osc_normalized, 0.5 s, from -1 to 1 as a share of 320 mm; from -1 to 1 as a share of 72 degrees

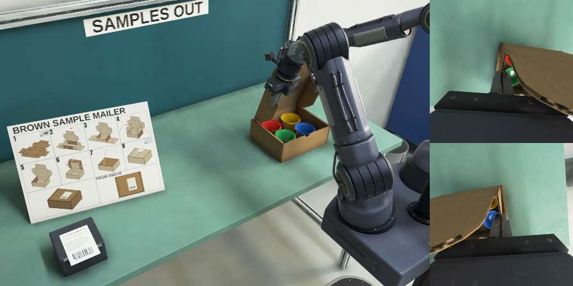R 540 -105 213, 31 0 -95, -7 -100 -2, 2. L 541 98 212, 31 0 -95, 5 -100 1, 2. Base. Camera -386 938 923, 68 -44 -59, -53 -85 2

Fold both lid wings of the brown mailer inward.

[-0.096, 0.003, -0.111, -0.001, -0.233, 0.004, 1.00, -0.092, 0.001, -0.111, 0.001, -0.240, 0.002, 1.00, 0.000, 0.000, 0.000]
